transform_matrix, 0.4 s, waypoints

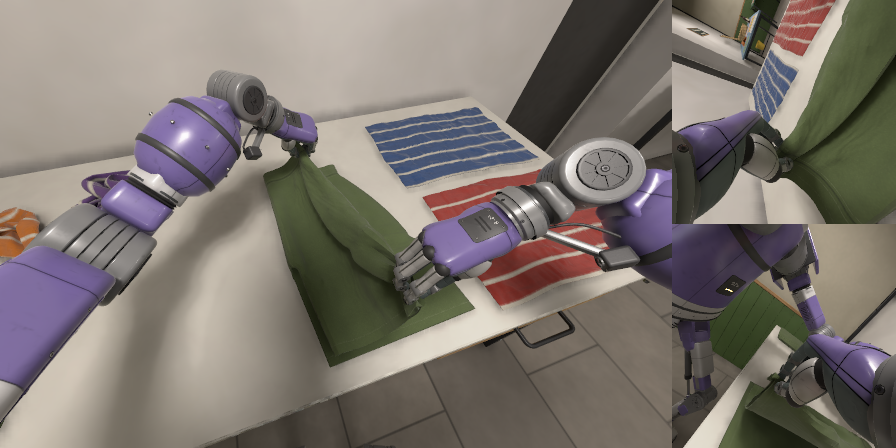R 315 -111 946, -11 35 -93, -29 88 37, 0, tips 19 45 122, 22 62 126, 3 59 125, -12 53 122. L 686 92 894, 43 20 -88, -32 94 6, 0, tips 18 -46 122, 22 -60 126, 4 -58 125, -13 -52 122. Base. Head 0 52. Camera 170 0 1278, 62 0 -79, 0 -100 0
right matrix: -0.950 -0.291 -0.114 0.315 -0.312 0.882 0.353 -0.111 -0.003 0.371 -0.929 0.946; gripper: 0.000; thumb: 0.019 0.045 0.122; index: 0.022 0.062 0.126; middle: 0.003 0.059 0.125; ring: -0.012 0.053 0.122
left matrix: -0.844 -0.325 0.427 0.686 -0.260 0.944 0.204 0.092 -0.469 0.061 -0.881 0.894; gripper: 0.000; thumb: 0.018 -0.046 0.122; index: 0.022 -0.060 0.126; middle: 0.004 -0.058 0.125; ring: -0.013 -0.052 0.122
base: 0.000 0.000 0.000
head: 0.000 0.907

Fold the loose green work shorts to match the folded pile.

right matrix: -0.950 -0.291 -0.114 0.318 -0.312 0.882 0.353 -0.122 -0.002 0.371 -0.929 0.933; thumb: 0.021 0.077 0.102; index: 0.020 0.035 0.114; middle: 0.004 0.046 0.119; ring: -0.012 0.053 0.121
left matrix: -0.845 -0.328 0.422 0.688 -0.258 0.942 0.215 0.088 -0.468 0.073 -0.881 0.887; thumb: 0.021 -0.078 0.102; index: 0.019 -0.033 0.113; middle: 0.005 -0.046 0.119
head: 0.000 0.909
